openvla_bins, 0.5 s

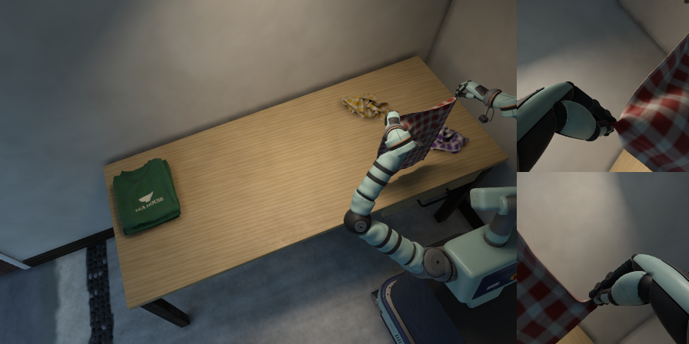R 739 -287 1360, -20 5 98, -48 -88 -6, 0, tips 10 39 105, 18 40 105, 3 42 107. L 470 -176 1322, 9 4 99, 1 100 -4, 0, tips 11 -38 104, 19 -42 105, 4 -37 105. Base. Camera 2394, -9 -50 -86

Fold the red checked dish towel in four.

127 128 128 128 128 128 0 128 128 128 128 128 128 128 128 128 127 128 128 128 128 128 0 128 128 128 128 128 128 128 128 128 140 205 128
